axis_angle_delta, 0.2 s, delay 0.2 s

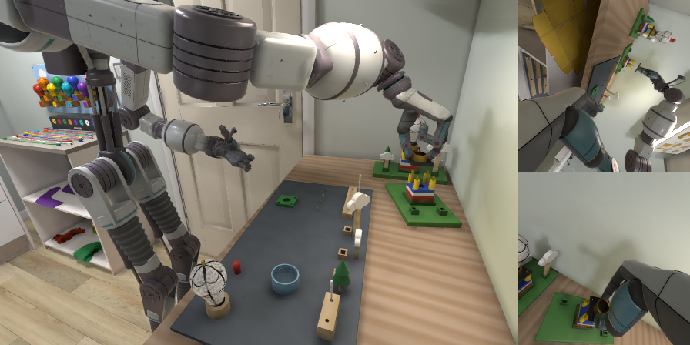R 854 52 155, 0 0 -100, 97 -22 1, 16, tips 22 33 153, 23 82 155, 9 56 78. L 319 127 146, 30 -72 62, -69 29 66, 119, tips 21 14 152, 30 -130 154, 6 -130 154. Base. Camera 631 -689 415, -26 88 -40, 96 25 -7

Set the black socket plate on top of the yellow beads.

right position: 1.5 -0.2 -2.1; rotation: 0.07 -0.92 0.39 0.7; gripper: 0.1; thumb: 0.1 0.9 -0.2; index: 0.1 -0.8 -0.2; middle: 0.0 0.0 0.0
left position: 0.0 0.0 0.0; thumb: 0.0 0.0 0.0
base: 0.0 0.0 0.0
